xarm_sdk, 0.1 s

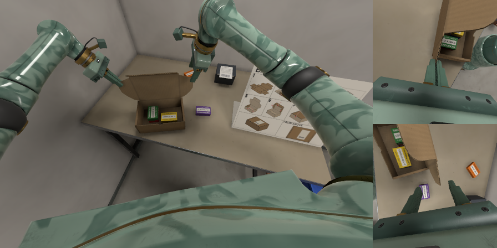R 570 -114 1028, 30 19 -94, 95 -12 28, 61. L 620 202 975, -4 -49 -87, -100 9 0, 2. Base. Camera 137 -12 1350, 51 -9 -85, -17 -98 0
right.set_servo_cartesian([569.6, -113.7, 1028.4, 163.5, -12.3, 86.6])
right.set_gripper_position(468)
left.set_servo_cartesian([619.6, 201.8, 975.1, 179.9, -29.2, -95.0])
left.set_gripper_position(16)
base.move(0.0, 0.0, 0.0)

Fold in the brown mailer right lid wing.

right.set_servo_cartesian([577.1, -122.2, 1021.7, 169.6, -19.1, 86.5])
right.set_gripper_position(445)
left.set_servo_cartesian([619.4, 201.6, 975.2, 179.9, -29.1, -95.0])
left.set_gripper_position(1)
